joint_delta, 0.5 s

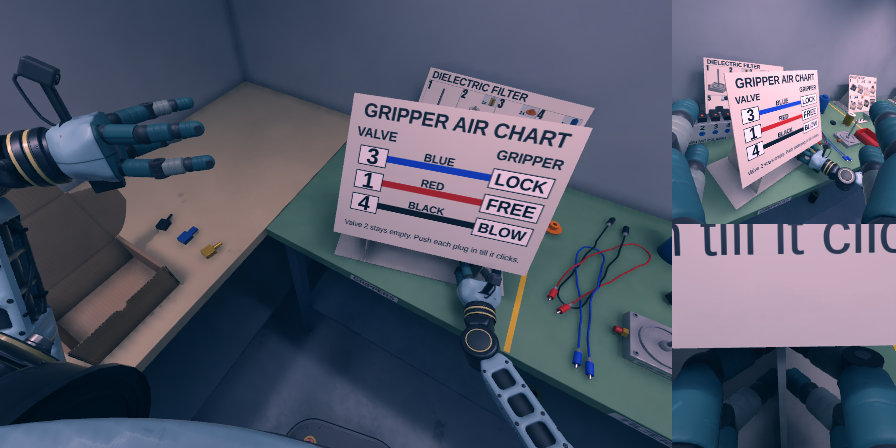R joints 1 20 -31 80 87 29 28, 575 -198 55, 99 -1 -10, -1 -100 -1, 0, tips 19 -7 130, 19 6 131, -19 6 131, -19 -7 131. L joints -8 26 51 138 -72 79 -104, 380 279 449, 67 -74 -7, -70 -66 27, 112, tips 19 66 131, 19 -66 131, -19 -66 131, -19 66 131. Torso joints 852. Base. Camera 125 22 665, 59 17 -79, 28 -96 0

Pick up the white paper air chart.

R452519531613570493416500t500520488i500469478m500469478r500532477 L500499501501501501500500 B500500500
